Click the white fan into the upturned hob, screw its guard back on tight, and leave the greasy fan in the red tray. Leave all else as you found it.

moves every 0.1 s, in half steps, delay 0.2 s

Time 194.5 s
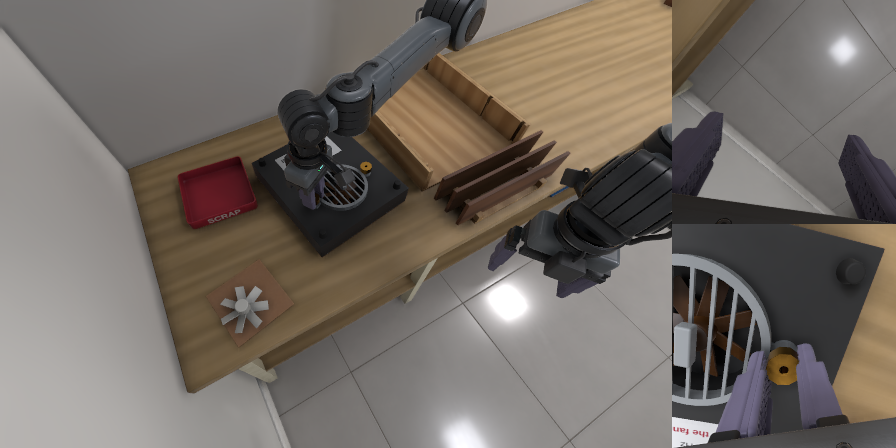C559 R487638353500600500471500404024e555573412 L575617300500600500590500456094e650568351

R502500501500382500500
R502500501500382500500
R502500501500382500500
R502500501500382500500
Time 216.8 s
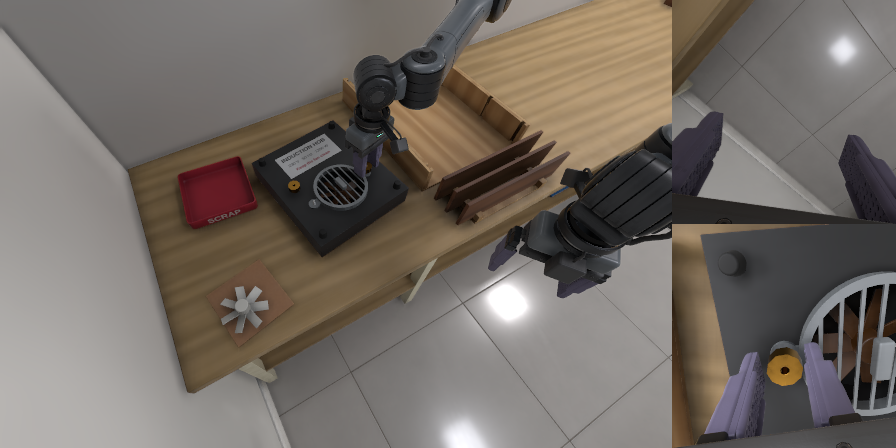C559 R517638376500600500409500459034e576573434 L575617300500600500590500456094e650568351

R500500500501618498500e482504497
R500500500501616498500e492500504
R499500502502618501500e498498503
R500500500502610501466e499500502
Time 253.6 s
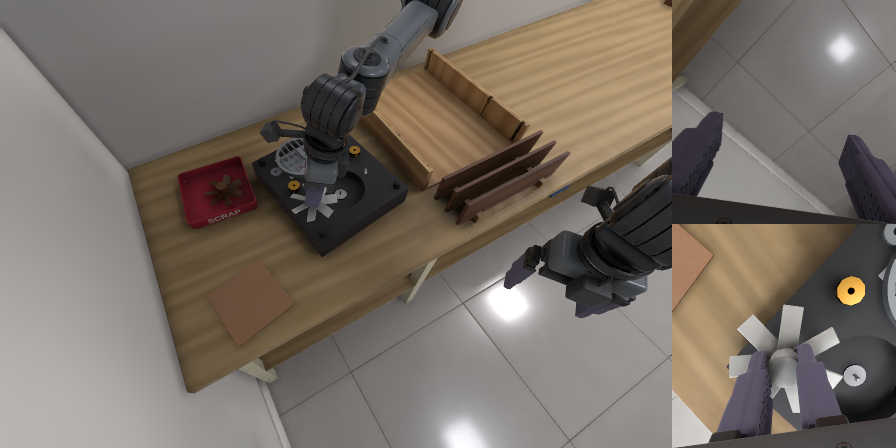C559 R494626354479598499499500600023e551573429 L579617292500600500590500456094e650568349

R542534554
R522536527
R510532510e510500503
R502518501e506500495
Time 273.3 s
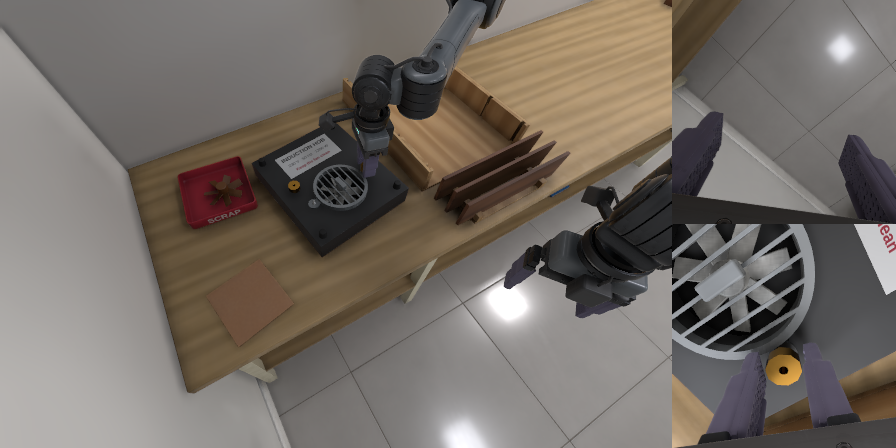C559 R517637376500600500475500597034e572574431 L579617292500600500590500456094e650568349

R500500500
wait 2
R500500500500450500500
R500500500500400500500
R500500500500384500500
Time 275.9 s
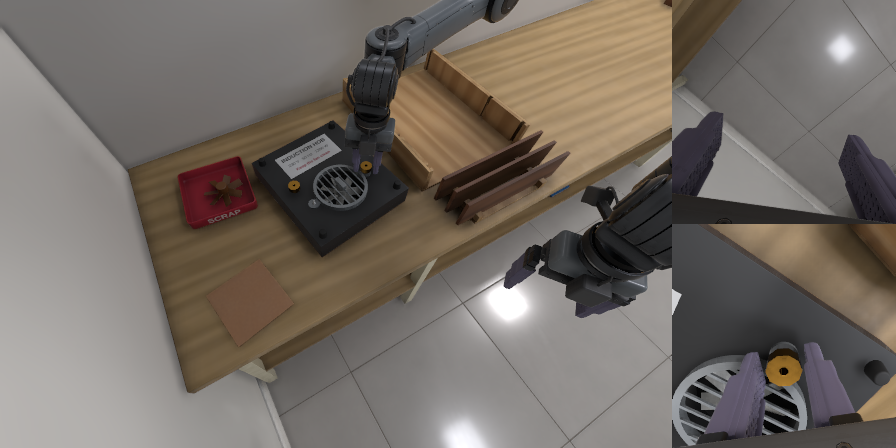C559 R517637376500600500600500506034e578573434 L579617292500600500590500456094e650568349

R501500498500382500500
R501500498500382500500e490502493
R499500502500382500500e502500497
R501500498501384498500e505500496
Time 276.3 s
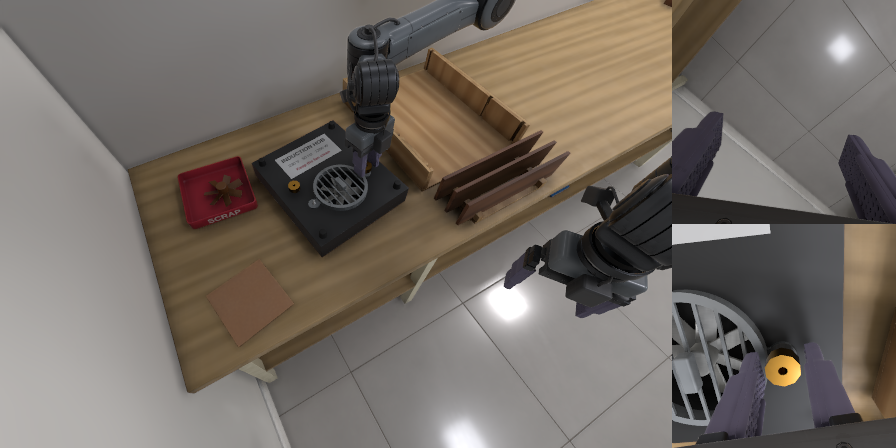C559 R517637376500600500548500588034e574573431 L579617292500600500590500456094e650568349

R500500500500392500466e500500500
R500500500500432500500
R499500502500476500500
hold
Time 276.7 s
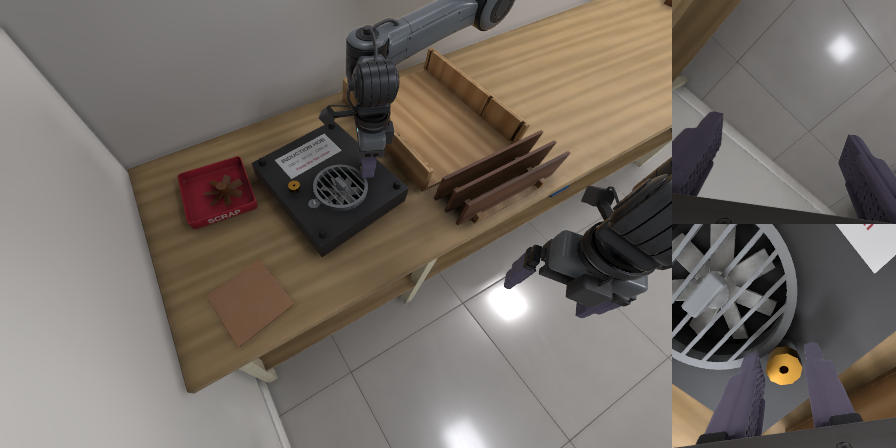C559 R517637376500600500477500597034e574573431 L579617292500600500590500456094e650568349

R499500502500500500500
hold
R500500500500508500500
R500500500500550500500
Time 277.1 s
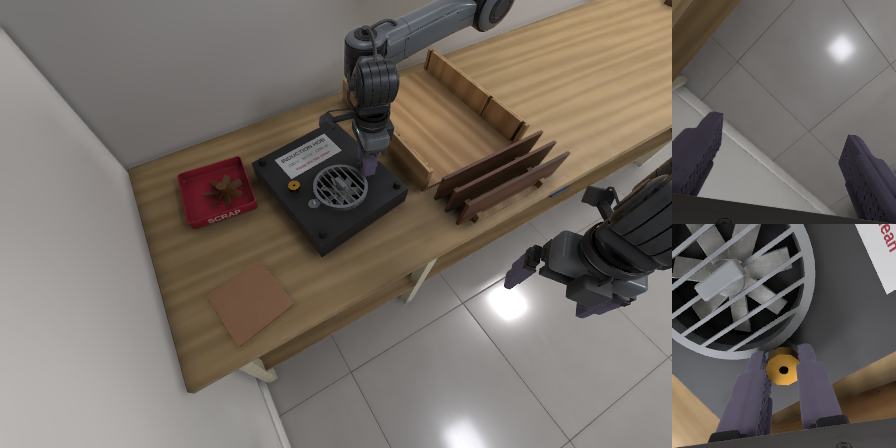C559 R517637375500600500475500597024e574573430 L579617292500600500590500456094e650568349

R500500500500596500500
R499500502500614500500
R499500502500618500500
R499500502500618500500
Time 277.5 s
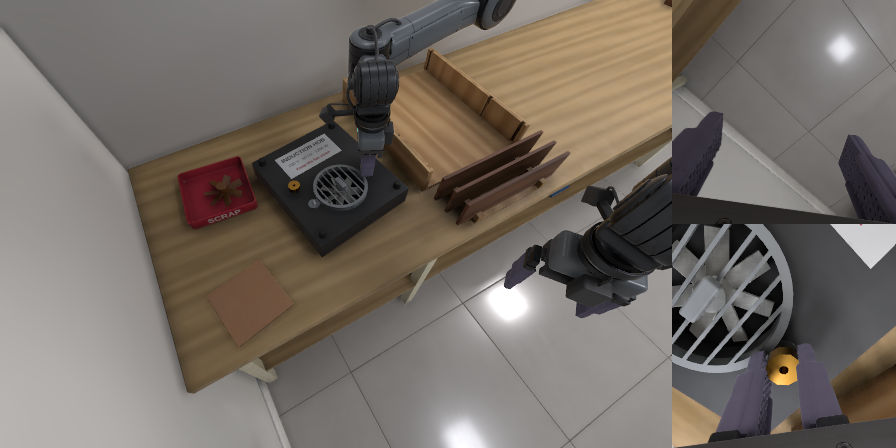C559 R517637375500600500523500597024e577573433 L580617292500600500590500456094e650568349

R499500502500618500500
R500500503500618500500
R500500503500618500500
R500500503500618500500
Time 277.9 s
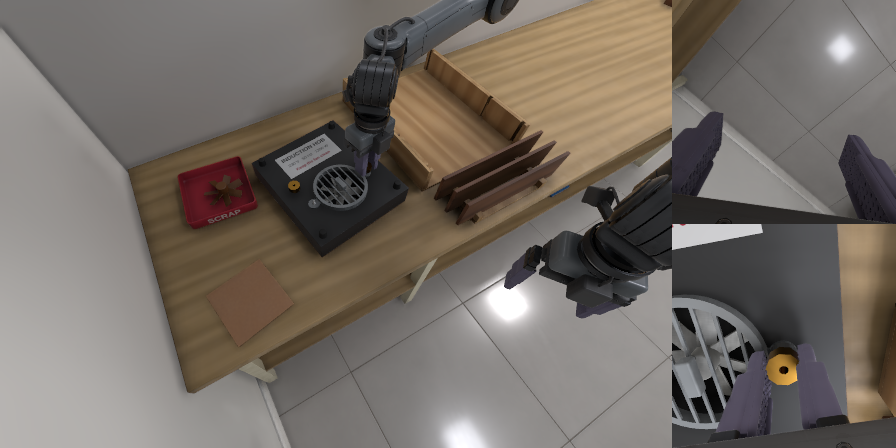C559 R517637375500600500591500543024e580572436 L580617292500600500590500456094e650568349

R500500503500616500500
R500500503500616500500
R500500503500618500500
R502500501500618500500
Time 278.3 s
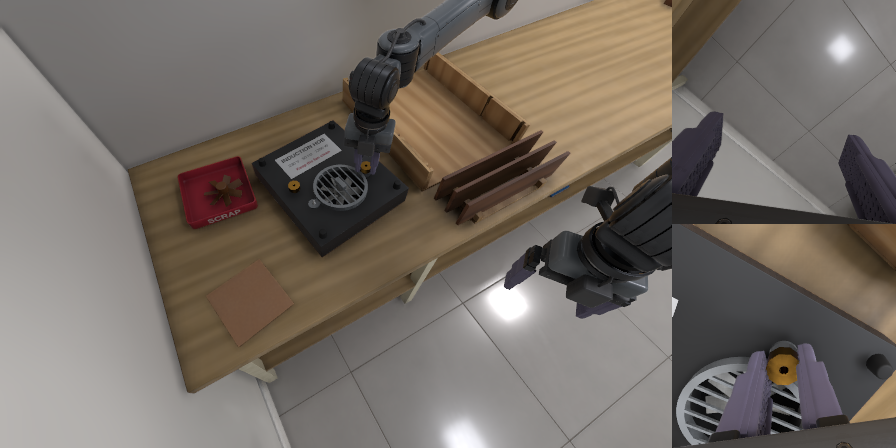C559 R517637375500600500590500456024e581571438 L579617292500600500590500456094e650568349

R502500501500618500500
R502500501500618500500
R502500501500616500500
R502500501500616500500
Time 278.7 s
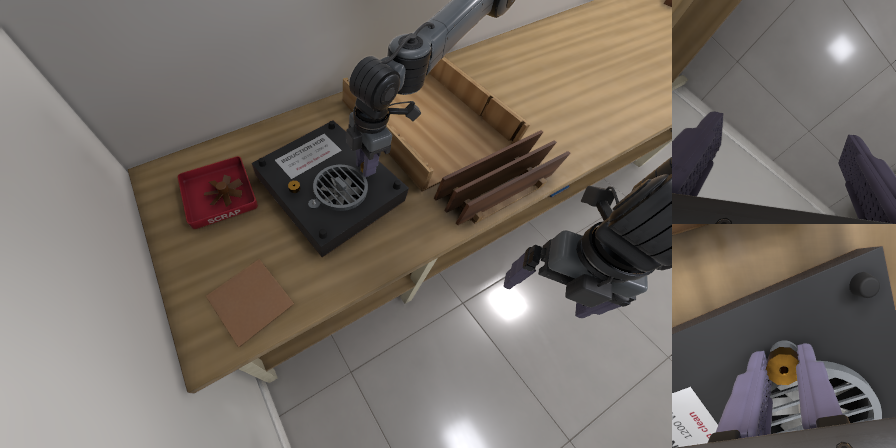C559 R517638375500600500521500402024e580571439 L579617292500600500590500456094e650568349

R502500501500618500500
R502500501500618500500
R502500501500618500500
R502500501500618500500
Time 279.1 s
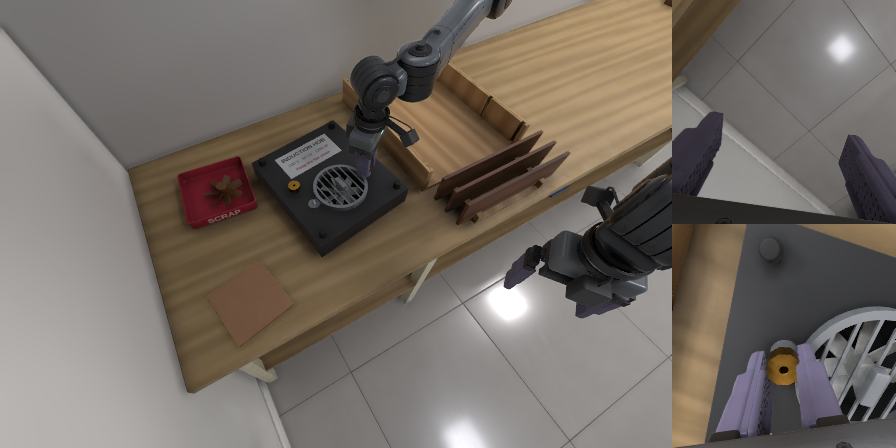C559 R517638376500600500437500423024e577572437 L579617292500600500590500456094e650568349

R502500501500618500500
R500500500500616500500
R500500500500616500500e491502483
R500500500500618500500e499500494
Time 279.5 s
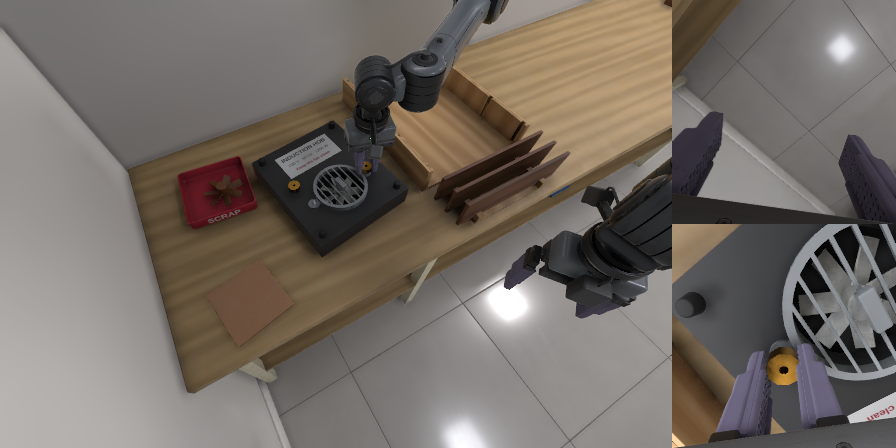C559 R517638376500600500400500501024e574573433 L579617292500600500590500456094e650568349

R500500500500618500500e500500500
R500500500500618500500e497502498
R500500500500610500510e496502495
R500500500500568500500
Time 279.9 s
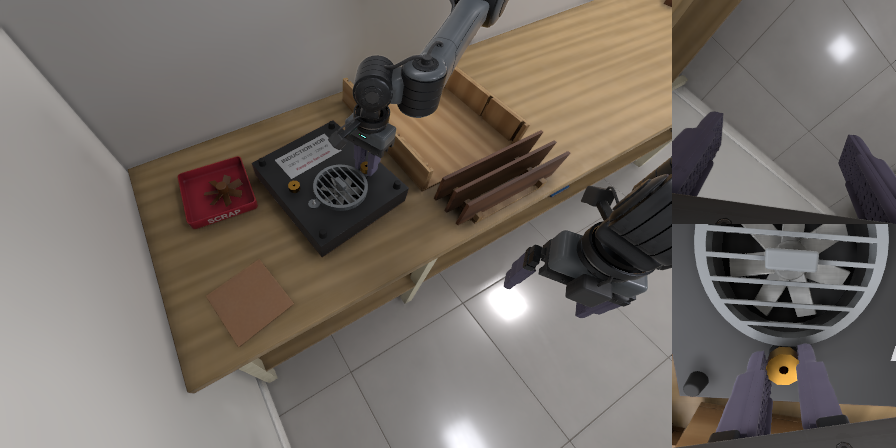C559 R517638376500600500447500585024e573573432 L579617292500600500590500456094e650568349

R500500500500524500500
hold
hold
hold
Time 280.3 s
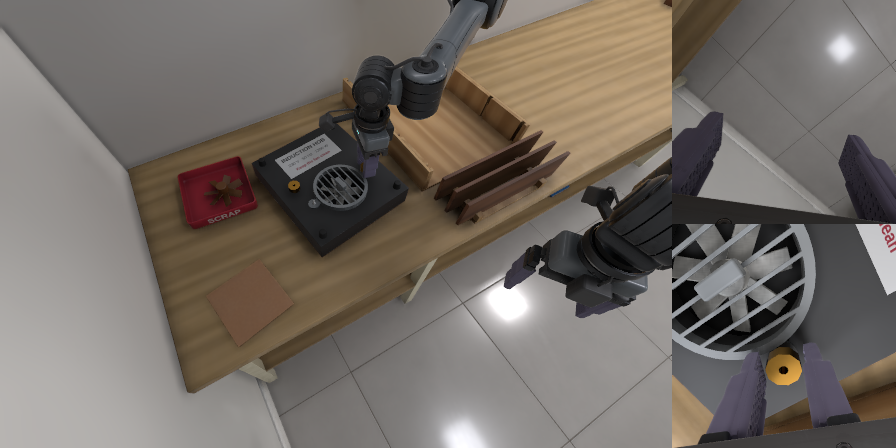C559 R517638376500600500476500597034e573574431 L579617292500600500590500456094e650568349

R499500502500450500500
R499500502500400500500
R502500501500382500500
R500500500500382500500
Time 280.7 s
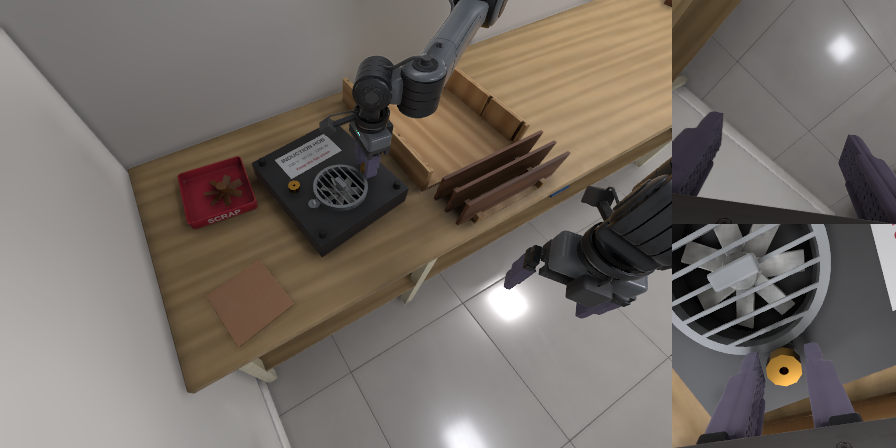C559 R517638376500600500442500582034e574573433 L579617292500600500590500456094e650568349

R500500500500384500500
R500500500498384499500
R500500500498382499500
R501500498497382500500
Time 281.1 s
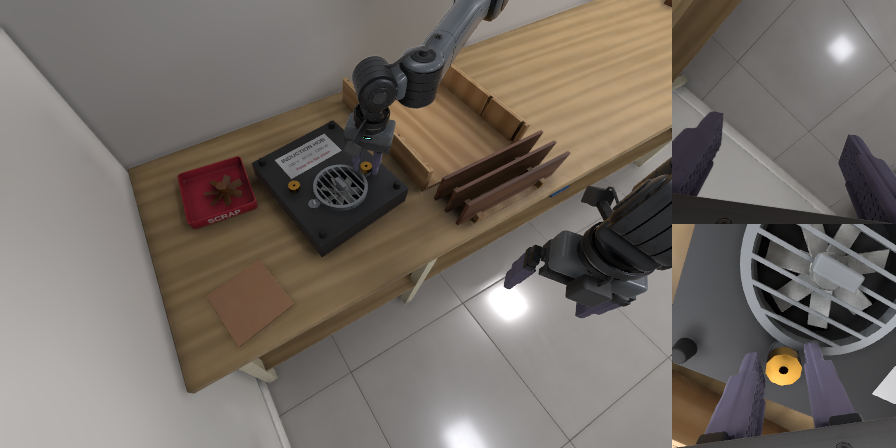C559 R517638376501600500400501494034e577572437 L579617292500600500590500456094e650568349

R500500500499384502500
R500500500500384500500
R500498500500382500500
R501500498500382500500
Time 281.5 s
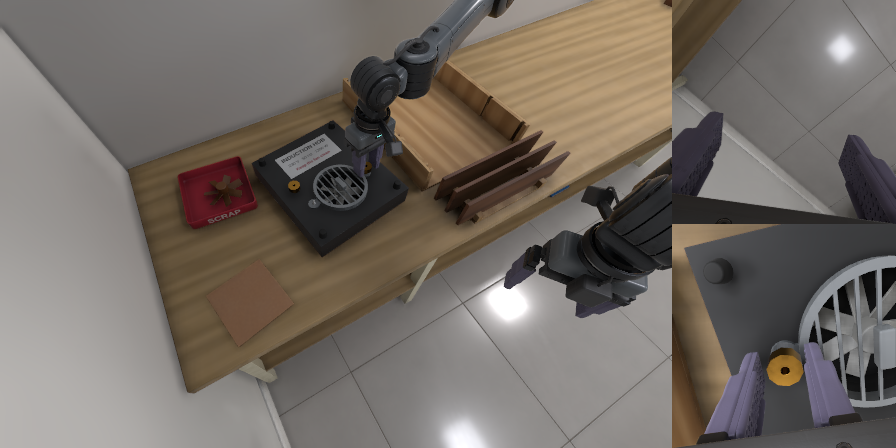C559 R517638376500600500442500418034e580571439 L579617292500600500590500456094e650568349

R500500500500384500500
R500500500500382500500
R500500500500382500500
R500500500501384498500
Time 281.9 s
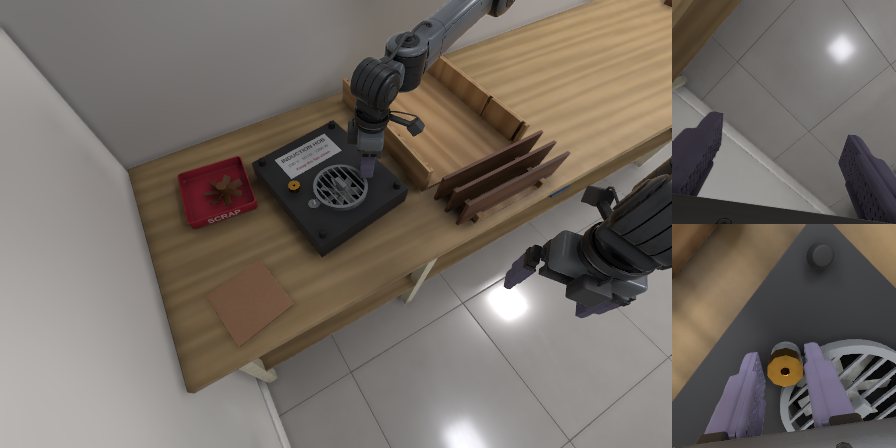C559 R517638376499600500517500401034e581571439 L579617292500600500590500456094e650568349

R500500500501384498500
R501500498498382499500
R500500500498382499500e489506479
R500500500500384500500
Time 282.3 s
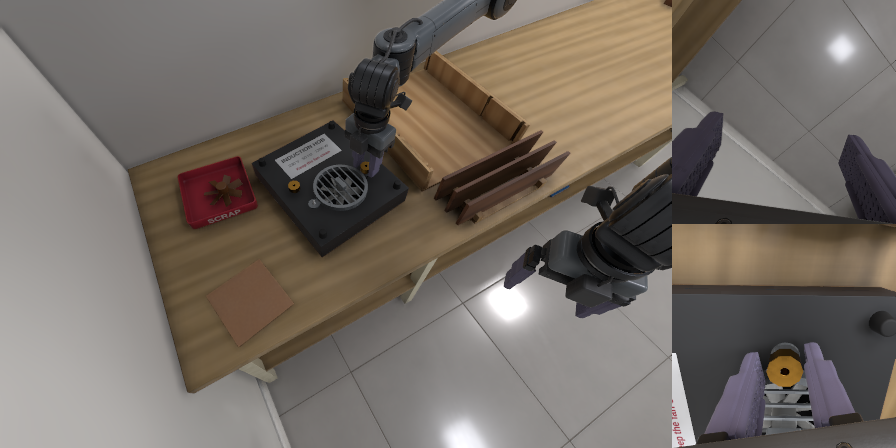C559 R517638376500600500593500462034e580572437 L579617292500600500590500456094e650568349

R498500499500382500500
R500500500500382500500
R500500500500384500500
R500500500500384500500e485504483
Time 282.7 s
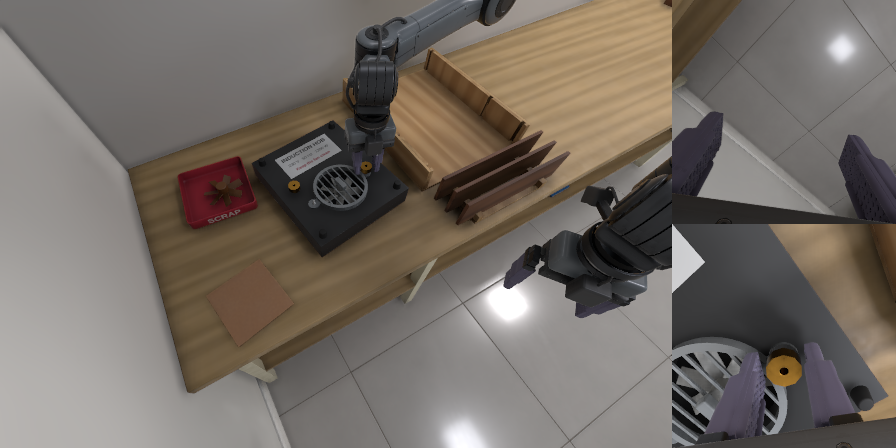C559 R517638376500600500592500539034e576573433 L579617292500600500590500456094e650568349

R500500500501382498500e497504488
R503500500500382500500e501500496
R503500500500382500500e499500502
R499500502502390501466e500500503
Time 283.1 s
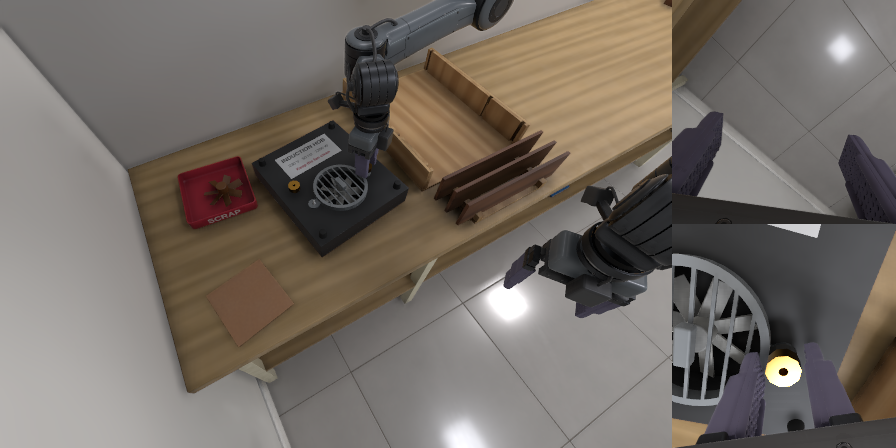C559 R517638375500600500528500596034e574573431 L579617292500600500590500456094e650568349

R498500499500432500500
R500500500
hold
R500500500500500500500
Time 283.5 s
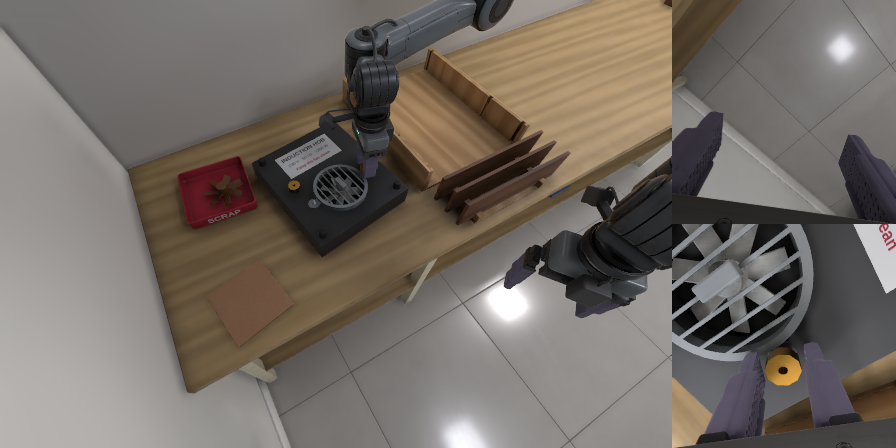C559 R517638376500600500475500597033e574573431 L579617292500600500590500456094e650568349

hold
R500500500500508500500
R500500500500550500500
R500500500500594500500
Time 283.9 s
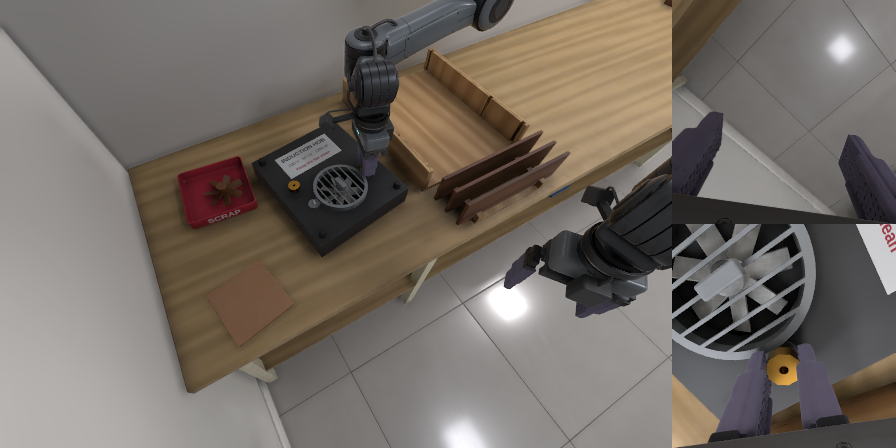C559 R517638375500600500482500598024e574573431 L579617292500600500590500456094e650568349

R499502502500614500500
R499502502500620500500
R499502502500620500500
R500502503500618500500
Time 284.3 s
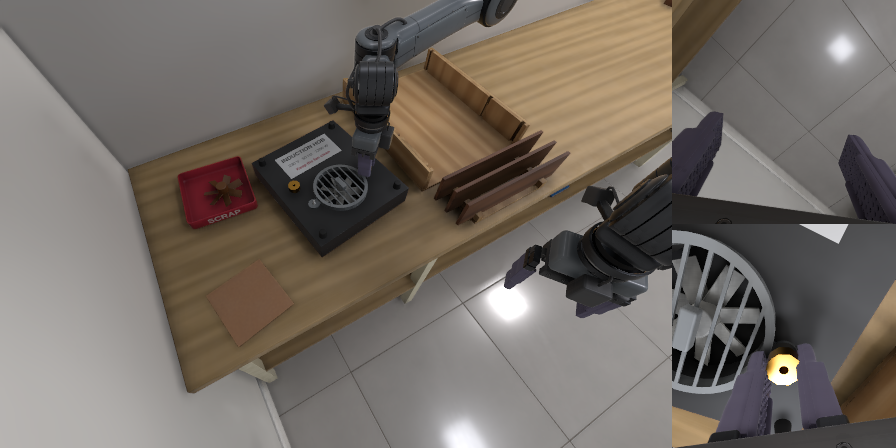C559 R517638375500600500563500578024e578572434 L580617292500600500590500456094e650568349

R500502503500618500500
R500502503500618500500
R500502503500618500500
R500502503500618500500
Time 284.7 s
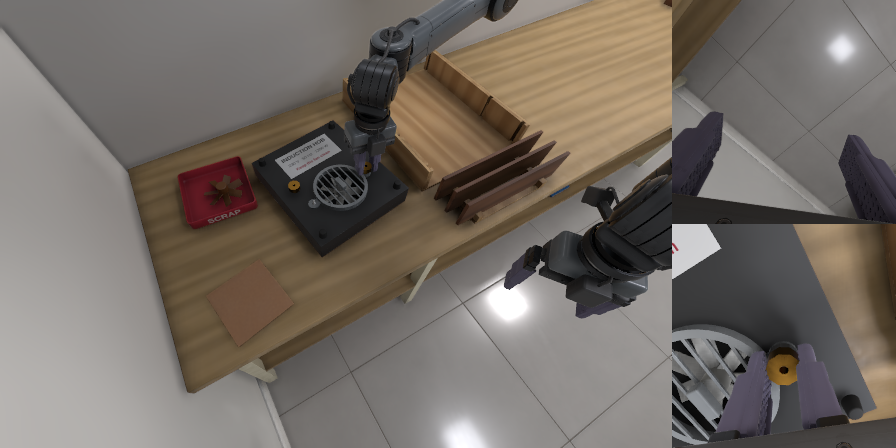C559 R517638375500600500599500511024e580572437 L579617292500600500590500456094e650568349

R500504503500618500500
R500504503500618500500
R502504501500618500500
R502504501500618500500
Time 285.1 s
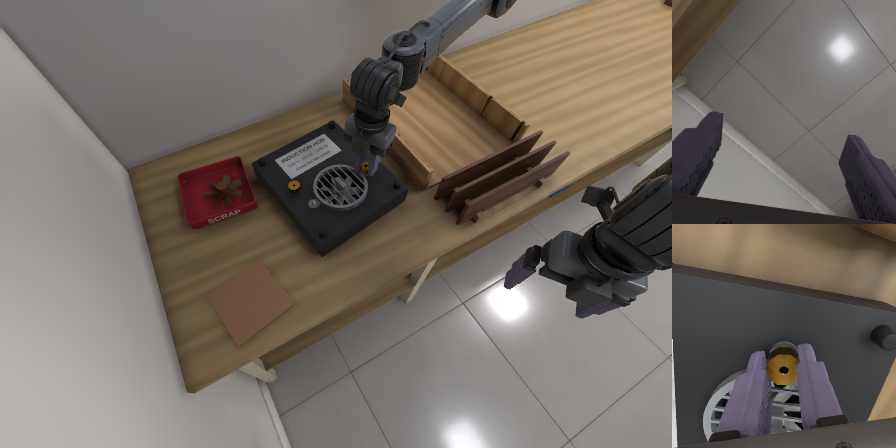C559 R517638375500600500570500429024e581571439 L579617292500600500590500456094e650568349

R502504501500618500500
R502504501498618499500
R502504501498618499500
R502506501500618500500
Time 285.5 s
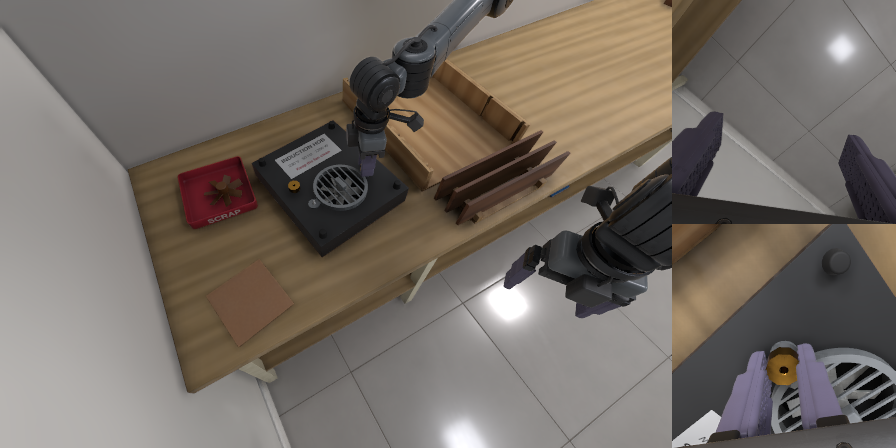C559 R517638375500600500488500401024e579572438 L579617292500600500590500456094e650568349

R502506501500616500500
R502506501500618500500
R502506501500618500500
R502506501500618500500
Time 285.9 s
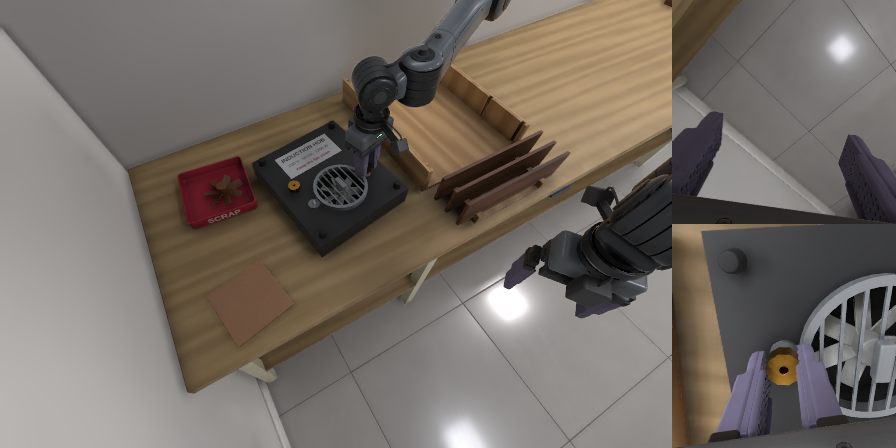C559 R517638376500600500415500447024e576573436 L579617292500600500590500456094e650568349

R502506501500618500500
R500506500500616500500e505502474
R500508500500618500500e512500484
R500508500500616500500e512500491
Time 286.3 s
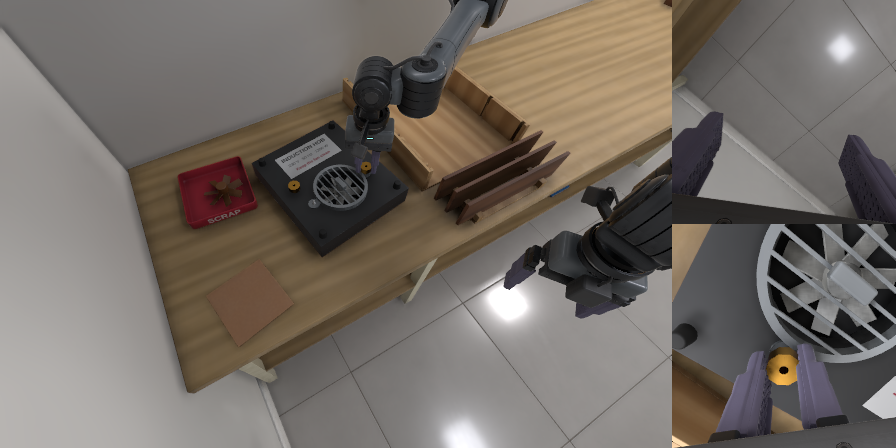C559 R517638376500600500406500533024e574573431 L579617292500600500590500456094e650568349

R500508500500600500500e512500491
R500508500500582500500e511500488
R500508500500564500500e509500484
R500508500500548500500e507500480
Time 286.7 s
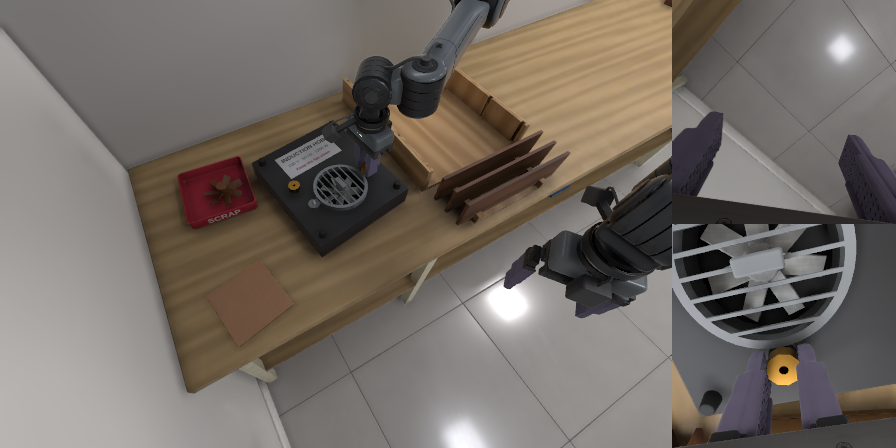C559 R517638375500600500459500591024e574573431 L579617292500600500590500456094e650568349

R500508500500528500500e509500482
Re511500486
hold
hold
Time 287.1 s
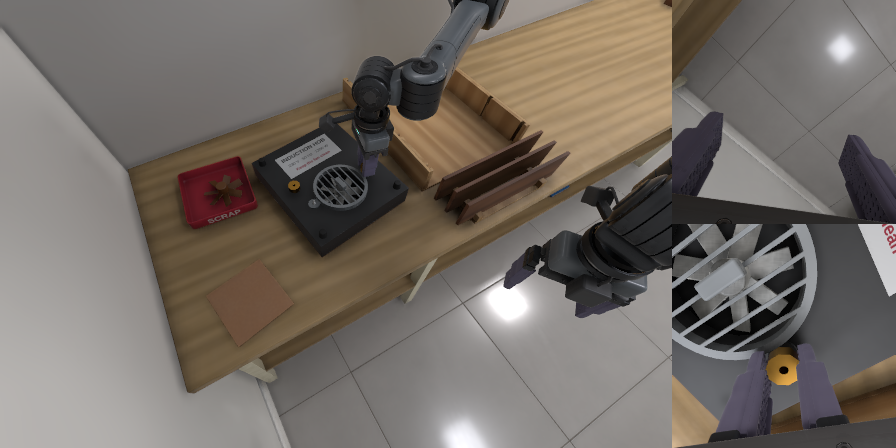C559 R517638375500600500475500597024e573574430 L579617292500600500590500456094e650568349

R499504502
R499502502500502500512
R500500500
hold
hold
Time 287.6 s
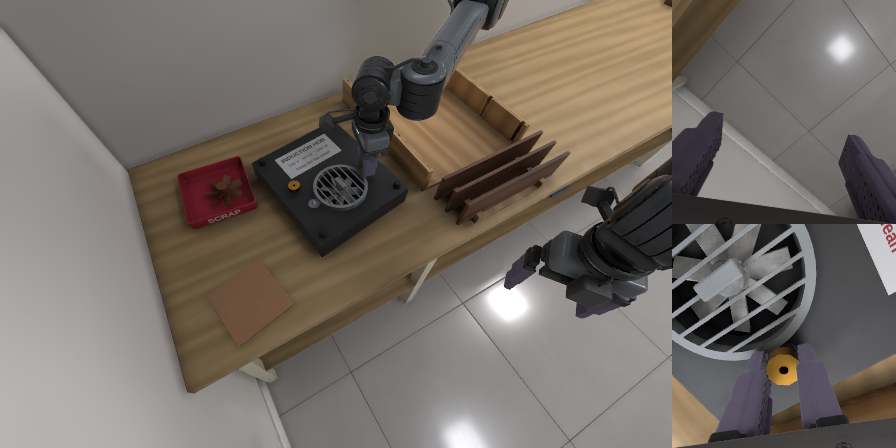C559 R517638375500600500475500597024e573574430 L579617292500600500590500456094e650568349

hold
R500500500
hold
hold
R500490500500480500500
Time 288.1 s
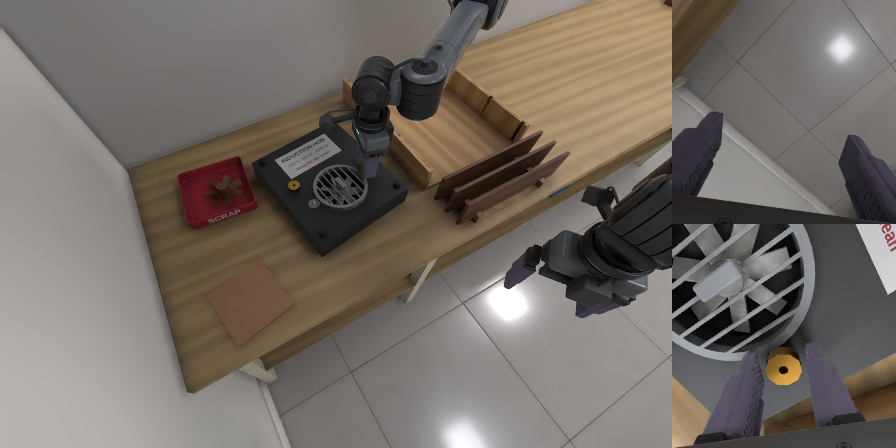C559 R517638376500600500476500597036e573574430 L579617292500600500590500456094e650568349

R497478500500454500500
R490468500500426500500
R484466495500402500500e479494534
R468476489500390500500
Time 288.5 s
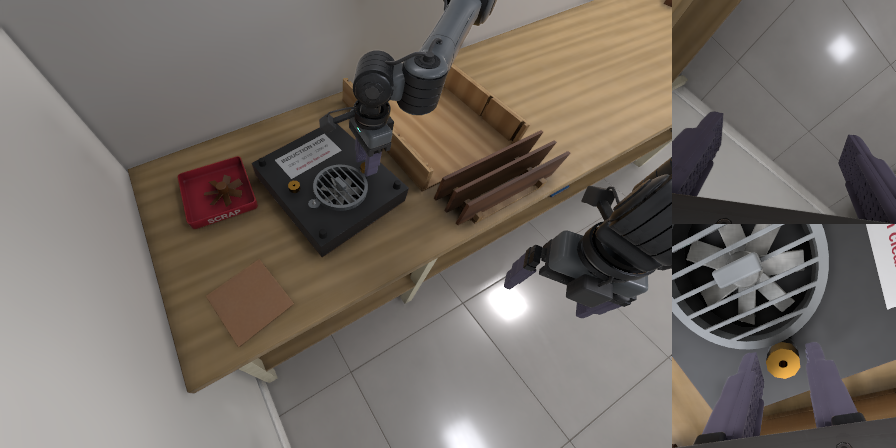C559 R516634376500600500446500584036e567573437 L579617292500600500590500456094e650568349

R455488486500388500500
R448494483498388499500
R443496482498388499500
R443498482499388502500
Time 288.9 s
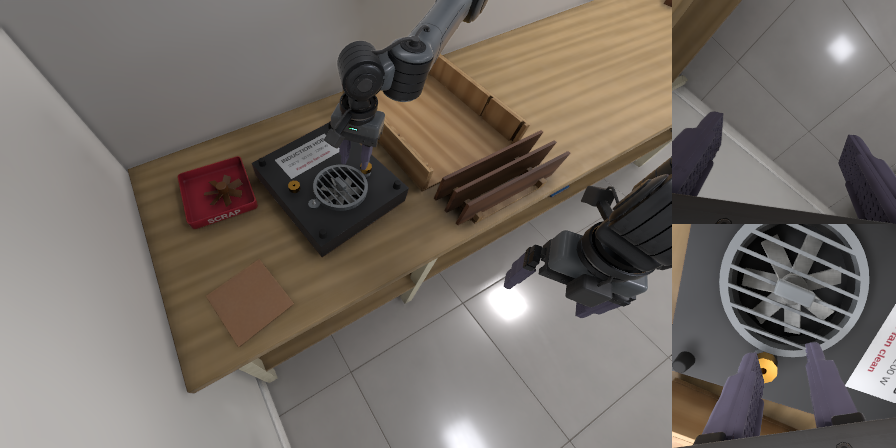C559 R506630372501600500400501504036e566573435 L579617292500600500590500456094e650568349

R445498483499386502500
R445498483500386500500
R443498482500388500500
R443496482500388500500
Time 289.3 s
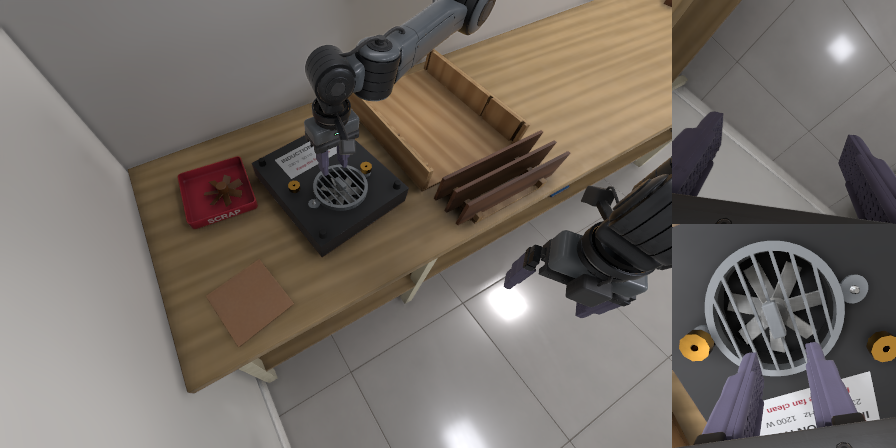C559 R495630369500600500424500434036e564574426 L579617292500600500590500456094e650568349

R445496483500388500500
R445498483499388502500
R447498484499392502500
R458498488500416500500
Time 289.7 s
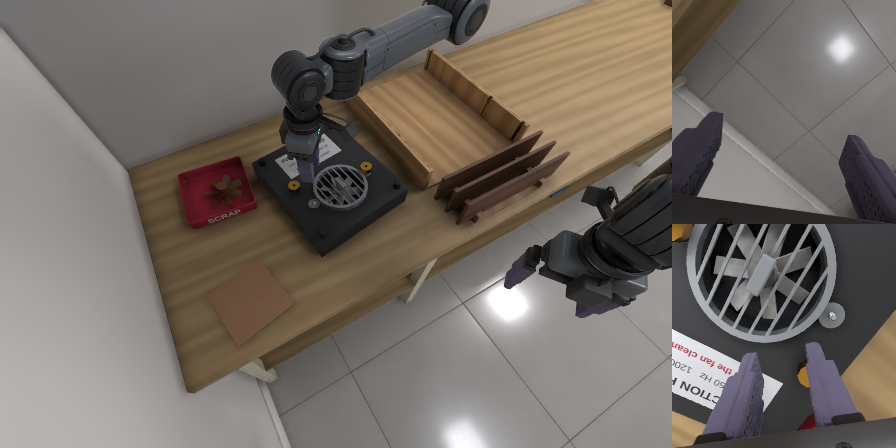C559 R481629365500600500510500401036e557574417 L579617292500600500590500456094e650568349

R473498492500444500500
R488500496500472500500
R497500498500492500500
hold
